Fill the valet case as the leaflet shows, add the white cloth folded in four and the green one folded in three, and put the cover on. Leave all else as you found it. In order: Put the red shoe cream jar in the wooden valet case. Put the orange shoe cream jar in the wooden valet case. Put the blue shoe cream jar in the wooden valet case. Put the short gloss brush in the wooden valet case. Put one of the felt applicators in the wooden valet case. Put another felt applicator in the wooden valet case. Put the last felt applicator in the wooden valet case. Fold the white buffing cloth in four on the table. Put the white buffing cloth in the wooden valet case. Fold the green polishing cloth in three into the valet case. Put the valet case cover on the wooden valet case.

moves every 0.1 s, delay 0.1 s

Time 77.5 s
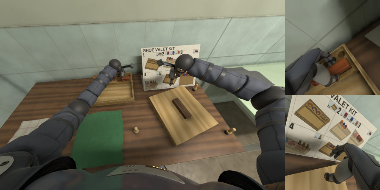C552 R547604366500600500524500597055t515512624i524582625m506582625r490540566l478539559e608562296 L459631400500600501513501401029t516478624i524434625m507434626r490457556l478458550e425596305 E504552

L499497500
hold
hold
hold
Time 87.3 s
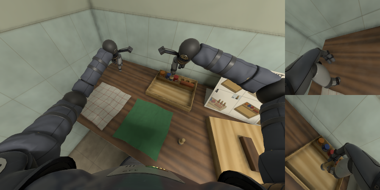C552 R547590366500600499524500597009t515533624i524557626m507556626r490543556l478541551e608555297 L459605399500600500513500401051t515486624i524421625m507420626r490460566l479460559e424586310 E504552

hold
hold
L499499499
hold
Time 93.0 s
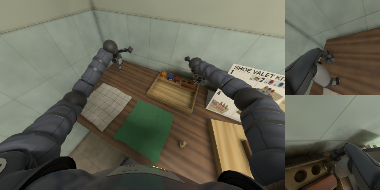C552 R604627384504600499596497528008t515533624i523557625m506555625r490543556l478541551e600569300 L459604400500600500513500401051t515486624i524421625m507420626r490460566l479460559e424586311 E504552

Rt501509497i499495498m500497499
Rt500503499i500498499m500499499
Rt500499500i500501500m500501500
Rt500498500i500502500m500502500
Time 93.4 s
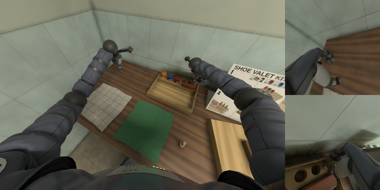C552 R604627384504600499596497528010t514532624i524558625m506556625r490543556l478541551e600569300 L459604400500600500513500401051t515486624i524421625m507420626r490460566l479460559e424586311 E504552

Rt500497500i500503500m500503500
Rm500503500
Ri500502500m500503500
R500500500t500501500i500502500m500504500r500500503l500499504
R500499500r500499504l500499503
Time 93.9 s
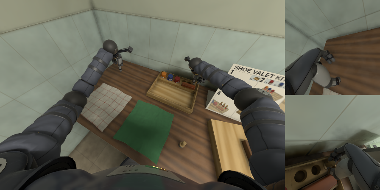C552 R604627384504600499596497528016t514530624i524561625m506560625r490543556l478541551e600569300 L459604400500600500513500401051t515486624i524421625m507420626r490460566l479460559e424586311 E504552

R500494500t501501500r500498507l501497504
R500488499r500499504l501499504
R500490499r499500503l500499504
Ri500501500r499500502
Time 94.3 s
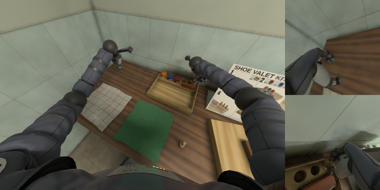C552 R604624384504600499596497528017t515531624i524562625m506563625r490542563l479539557e601568299 L459604400500600500513500401051t515486624i524421625m507420626r490460566l479460559e424586311 E504552

Rl500500502
hold
Rr500499501
E498500
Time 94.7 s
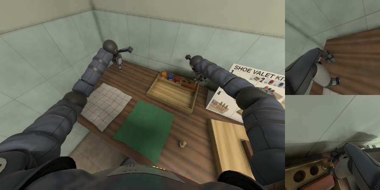C552 R604624384504600499596497528017t515531624i524563625m506563625r490541564l478539559e601567299 L459604400500600500513500401051t515486624i524421625m507420626r490460566l479460559e424586311 E504552

E483500
Rr500499501 E456500
E427500
E411500
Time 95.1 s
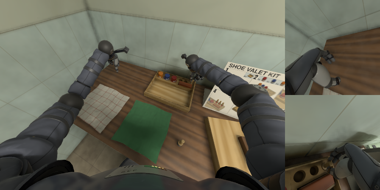C552 R588624394504600499592497538017t515531624i524563625m506563625r490540566l478539559e593568310 L442604395500600500523500403051t515486624i524421625m507420626r490460566l479460559e416586302 E498552

E415500
E441500
hold
hold
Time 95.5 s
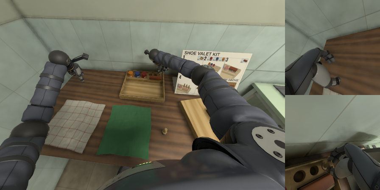C552 R530624414504600501575497566017t515531624i524563625m506563625r490540566l478539559e563568336 L392604367500600500553500415051t515486624i524421625m507420626r490460566l479460559e398586271 E479552

hold
hold
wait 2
R500498500t500497500i500503500m500503500
R500495500t500490500i500510500m500511500
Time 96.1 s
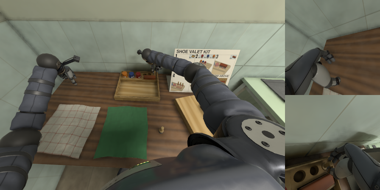C552 R526624414504600501573497568017t515531624i524563625m506563625r490540566l478539559e560567337 L389604364500600500555500417051t515486624i524421625m507420626r490460566l479460559e397586269 E478552

R500486500t500490500
R500478497500498500500
R500481490500492500500
R501488482500485500500
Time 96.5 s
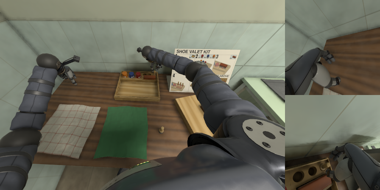C552 R526617413504600501571496570037t515521624i524573625m506573625r490540566l478539559e565565337 L389604364500600500555500417051t515486624i524421625m507420626r490460566l479460559e397586269 E478552

R501493477500482501500
R501494476500481501500
R500494476499481500500e532494490
R500493476499481500500e529493490
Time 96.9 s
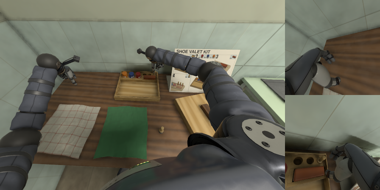C552 R526614404503600502550496587038t515520624i524573625m506574625r490540566l478539559e580564333 L389604364500600500555500417051t515486624i524421625m507420626r490460566l479460559e396586269 E478552

R500494477499481501500e529494488
R501496476499481501500
R501498476499481500500
R500499476500481500500
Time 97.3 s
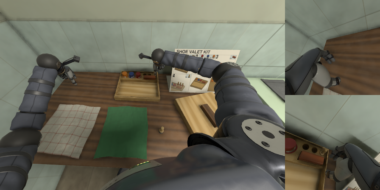C552 R526612395502600502527497596038t515520624i524573625m506574625r490540566l478539559e589562329 L389604364500600500555500417051t515486624i524421625m507420626r490460566l479460559e397586269 E478552

R500500476500481500500
R500500475499481500500
R501500475499481501500
R501500476499481501500
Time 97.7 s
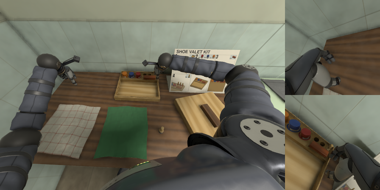C552 R526612382502600503494498600038t515520624i524573625m506574625r490540566l478539559e602560321 L389604364500600500555500417051t515486624i524421625m507420626r490460566l479460559e397586269 E478552

R500500476500481500500
R500500476500481500500
R500500475499481500500
R500499475499481500500
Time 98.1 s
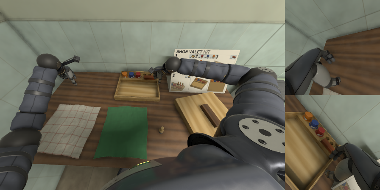C552 R526612372501600503465498594038t515520624i524573625m506574625r490540566l478539559e610558314 L389604364500600500555500417051t515486624i524421625m507420626r490460566l479460559e397586269 E478552

R500500476499481501500
R501500476499481501500
R501500475499481500500
R500500475500481500500
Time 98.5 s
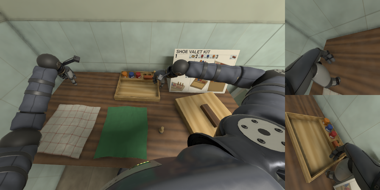C552 R526612362500600502443498582038t515520624i524573625m506574625r490540566l478539559e614556309 L389604364500600500555500417051t515486624i524421625m507420626r490460566l479460559e397586269 E478552

R500500476500481500500
R500500476499481500500
R500500476499481500500
R500500476500481500500
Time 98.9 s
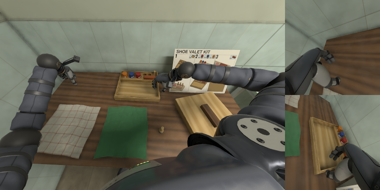C552 R527612350499600502420499559038t515520624i524573625m506574625r490540566l478539559e619553302 L389604364500600500555500417051t515486624i524421625m507420626r490460566l479460559e397586269 E478552

R501500476500481500500
R500500475499481500500
R500500475499481500500
R500500476500481500500
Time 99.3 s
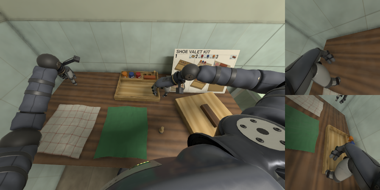C552 R527612339499600501406499534038t515520624i524573625m506574625r490540566l478539559e622552299 L389604364500600500555500417051t515486624i524421625m507420626r490460566l479460559e397586269 E478552

R501500476500481500500
R501500475499480499500
R500500476499480499500
R499500476500481500500
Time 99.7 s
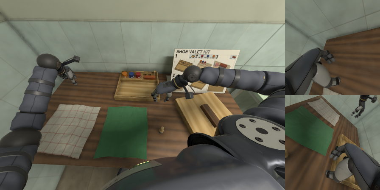C552 R527612329499600501400499505038t515520624i524573625m506574625r490540566l478539559e622551298 L389604364500600501555500417051t515486624i524421625m507420626r490460566l479460559e397586269 E478552

R500500476500481500500
R501500476499481500500
R500500475499481500500
R500500475500481500500
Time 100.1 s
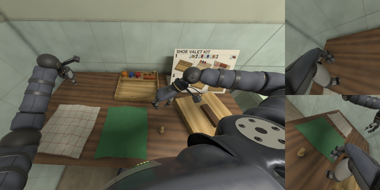C552 R527612318499600500403499476038t515520624i524573625m506574625r490540566l478539559e622552298 L389604364500600500555500417051t515486624i524421625m507420626r490460566l479460559e397586269 E478552

R500501476500481500500
R500501476500481499500
R500501476500481499500
R500501476499481500500
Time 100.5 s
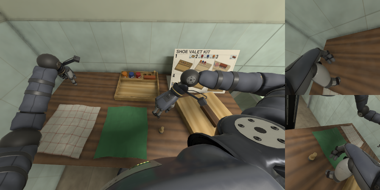C552 R527612307500600501414500449038t515520624i524573625m506574625r490540566l478539559e621553300 L389604364500600500555500417051t515486624i524421625m507420626r490460566l479460559e397586269 E478552

R500502476499482500500e494502510
R500503478500483499500
R500506484500487500500
R500509489500492500500
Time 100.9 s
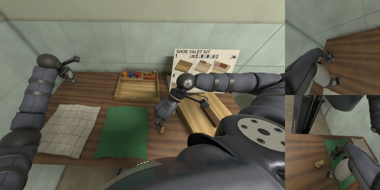C552 R527614298500600500430500428038t515520624i524573625m506574625r490540566l478539559e618555304 L389604364500600500555500417051t515486624i524421625m507420626r490460566l479460559e397586269 E478552

R500506495
R500502499500499500500
hold
hold
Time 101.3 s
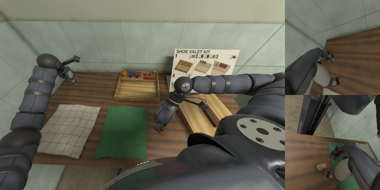C552 R527616296500600500434500425038t515520624i524573625m506574625r490540566l478539559e617556305 L389604364500600501555500417051t515486624i524421625m507420626r490460566l479460559e397586269 E478552

R501507499t500504500i500497500m500496500
R501515499t500505500i500496500m500495500
R501522499t500505500
R501525499t500504500i500496500m500495500
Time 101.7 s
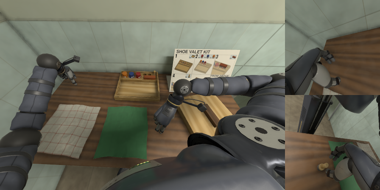C552 R527620295500600500434500425031t515524624i524570625m506570625r490540566l478539559e617556305 L389604364500600501555500417051t515486624i524421625m507420626r490460566l479460559e397586269 E478552

R501521499t500504500i500496500m500495500
R501515500500500500500t500504500i500496500m500495500
R500508500t500504500i500496500m500495500
Rt500504500i500496500m500495500
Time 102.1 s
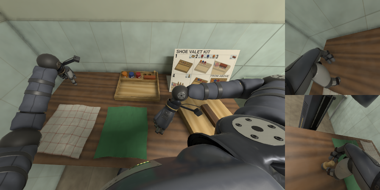C552 R528629295500600500434500425020t515529624i524565625m506563625r490540566l478539559e616559306 L389604364500600500555500417051t515486624i524421625m507420626r490460566l479460559e397586269 E478552

Rt500504500i500496500m500495500
Rt500504500i500496500m500495500
Rt500504500i500496500m500495500
Rt499499500i500496500m501500500
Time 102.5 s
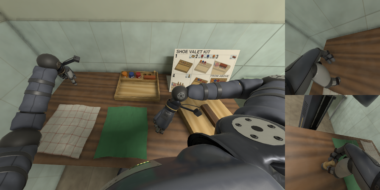C552 R528629295500600500434500425012t516533624i524560625m506558626r490540566l478539559e616559306 L389604364500600500555500417051t515486624i524421625m507420626r490460566l479460559e397586269 E478552

Ri500495500
Rt500504499i499500500m500497499
Rt501510497i499499499m499495498r500501498l501500499
R500498500t501510498i499500499r500500497l501500497
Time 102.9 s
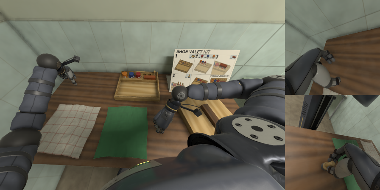C552 R528629295500600500434500425010t515533624i523558625m506557626r490540566l479539559e616559306 L389604364500600500555500417051t515486624i524421625m507420626r490460566l479460559e397586269 E478552

R500489501t501509498i500498499
R500478505500502500500i500496499m500495498r500500497l501500497
R501473518500508500500r500500497
R502474531500513500500l501501498
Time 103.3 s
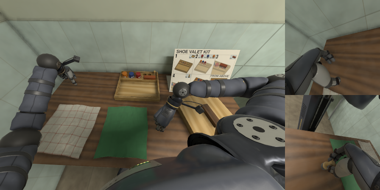C552 R528621299500600500430500428009t516534624i524559625m506557625r490540562l479539556e618556304 L389604364500600501555500417051t515486624i524421625m507420626r490460566l479460559e397586269 E478552

R502482540500516500500t500509497r500500497l500500498
R501490545500518500500t500510497i499495498m500495498l500500498
R501495547500519500500r500501497l500500498
R502496547500519500500m500494498l500501498
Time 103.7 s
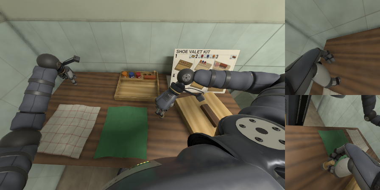C552 R528615318500600500414500449008t516535624i524559625m506557625r490540559l479539553e619554303 L389604364500600501555500417051t515486624i524421625m507420626r490460566l479460559e397586269 E478552

R502495546500518500500t500511496m500494497r500501498
R501495546500518500500t500511497r500501499l500501499
R500496545501519500500e495497508
R500496543501519499500e494499508
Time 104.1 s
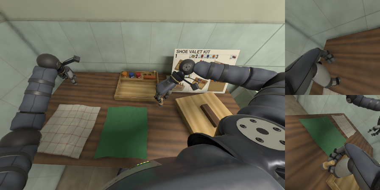C552 R529613338500600499403499475008t516535624i524559625m506557625r490541557l478541552e617554305 L389604364500600501555500417051t515486624i524421625m507420626r490460566l479460559e397586269 E478552

R500496541501518499500r500501499l500501499e494502508
R499497537500518500500e494501508
R498498536501519500500
R496498534501519500500
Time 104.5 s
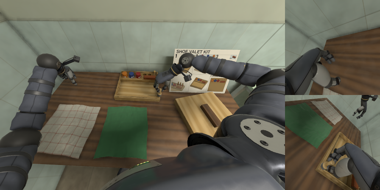C552 R528612355500600500400500503008t516535624i524559625m506557625r490542556l478542551e614554309 L389604364500600501555500417051t515486624i524421625m507420626r490460566l479460559e397586269 E478552

R496498531500518500500
R495498530501518500500
R495499529501519500500
R494499527501519500500
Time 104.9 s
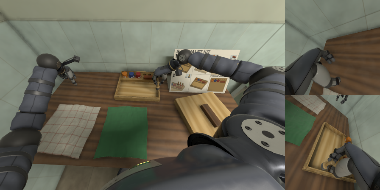C552 R526611369500600500405500531008t516535624i524559625m506557625r490542556l478542551e611555313 L389604364500600500555500417051t515486624i524421625m507420626r490460566l479460559e397586269 E478552

R494499527500519500500
R494500527500518500500
R494500526501518500500
R494499525501519500500e488499511
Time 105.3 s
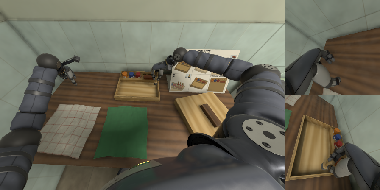C552 R524611381500600500417500556008t516535624i524559625m506557625r490542556l478542551e606556318 L389604364500600500555500417051t515486624i524421625m507420626r490460566l479460559e397586269 E478552

R494499524500519500500e488497511
R495499522500519500500i498494498r499501500
R496499519501519500500
R496498517501519499500
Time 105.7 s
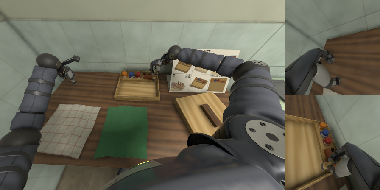C552 R522610389500600500434500575008t516535624i524559625m506557625r490542556l478542551e602556322 L389604364500600500555500417051t515486624i524421625m507420626r490460566l479460559e397586269 E478552

R496499516500519499500
R495499516500518500500
R496498515500518500500
R496498514500519500500
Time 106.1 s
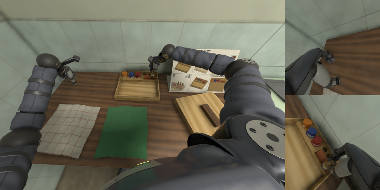C552 R520610397500600499461501592008t515535624i524559625m506557625r489543556l478542551e594556327 L389604364500600500555500417051t515486624i524421625m507420626r490460566l479460559e397586269 E478552

R497498513501519500500
R496498512501519500500
R496498512500519500500
R496498512500518500500e482497509
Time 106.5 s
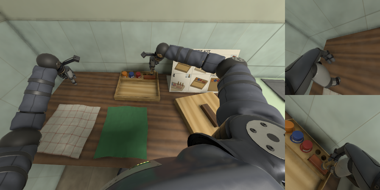C552 R518609403500600500489500599008t515535624i524559625m506557625r489543556l478542551e587557331 L389604364500600501555500417051t515486624i524421625m507420626r490460566l479460559e397586269 E478552

R497498512500518500500
R497498511500519499500
R497500511500519499500
R497501511500518500500
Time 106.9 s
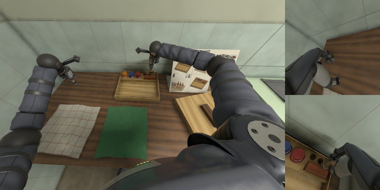C552 R517609408500600500517500598008t515535624i524559625m506557625r489543556l478542551e578557335 L389604364500600501555500417051t515486624i524421625m507420626r490460566l479460559e397586269 E478552

R497502511500518500500
R497504511500518500500
R497509511501518499500
R497514510501516499500
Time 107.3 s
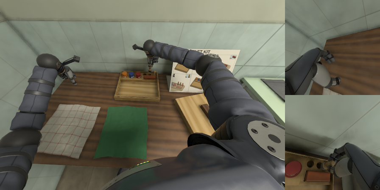C552 R516611413500600500544500590008t515535624i524559625m506557625r489543556l478542551e567558338 L389604364500600500555500417051t515486624i524421625m507420626r490460566l479460559e397586269 E478552

R497518506500511500500
R499519503500506500500
R500512501
hold
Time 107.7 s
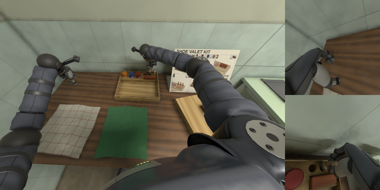C552 R515618415500600500554500584008t515535624i524559625m506557625r489543556l478542551e561562338 L389604364500600500555500417051t515486624i524421625m507420626r490460566l479460559e397586269 E478552

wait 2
R500500500
hold
R501502499500500498500
R501503499500500497500e495497502
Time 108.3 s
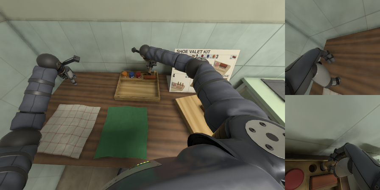C552 R515618415500600500553500585008t515535624i524559625m506557625r489543556l478542551e560562338 L389604364500600500555500417051t515486624i524421625m507420626r490460566l479460559e397586269 E478552

R500505499499500498500
R500505499
R500506499
R500505500
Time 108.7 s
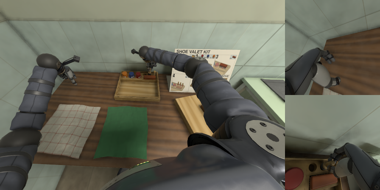C552 R515621415503600499553499585008t515535624i524559625m506557625r489543556l478542551e559562338 L389604364500600500555500417051t515486624i524421625m507420626r490460566l479460559e397586269 E478552

R500505500
R500505500
R500506500
R500506500
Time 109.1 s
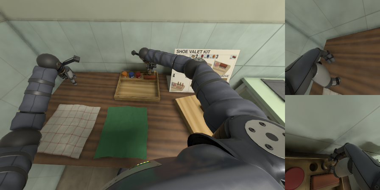C552 R515623415503600499553499585008t515535624i524559625m506557625r489543556l478542551e559563338 L389604364500600500555500417051t515486624i524421625m507420626r490460566l479460559e397586269 E478552

R501506499
R500505499
R500505500
R500505500
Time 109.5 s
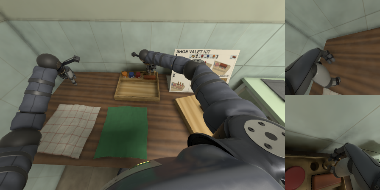C552 R515626415503600499553499585008t515535624i524559625m506557625r489543556l478542551e558564338 L389604364500600500555500417051t515486624i524421625m507420626r490460566l479460559e397586269 E478552

R500505500
R500505500
R500505500
R500500500
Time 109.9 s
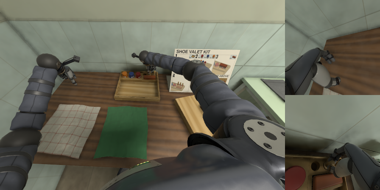C552 R515627415503600499553499585008t515535624i524558625m506557625r489543556l478542551e558565338 L389604364500600501555501417051t515486624i524421625m507420626r490460566l479460559e397586269 E478552

hold
hold
Rt500511496m500495498
hold
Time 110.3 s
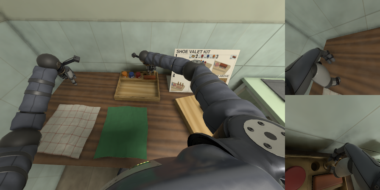C552 R515627415503600499553499585008t515535624i524558625m506557625r489543556l478542551e558565338 L389604364500600500555500417051t515486624i524421625m507420626r490460566l479460559e397586269 E478552

hold
Rt500509497i499495498m500496498
Rt500504499i500498499m500498499
Rt500499500i500501500m500501500
